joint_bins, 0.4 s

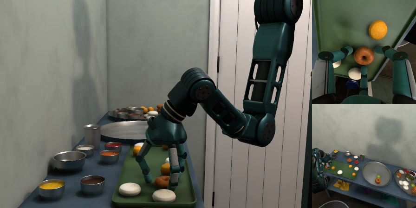R joints -42 7 120 -30 -98 -141, 376 197 24, 0 0 -100, -99 15 0, 66, tips 0 -41 153, 36 21 153, -36 21 153. Torso joints 602. Base. Camera 343 953 323, 8 -99 -15, -100 -8 1

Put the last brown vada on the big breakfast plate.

128 128 128 128 128 128 91 128 134 128 123 125 128 133 125 128 128 128 128 128
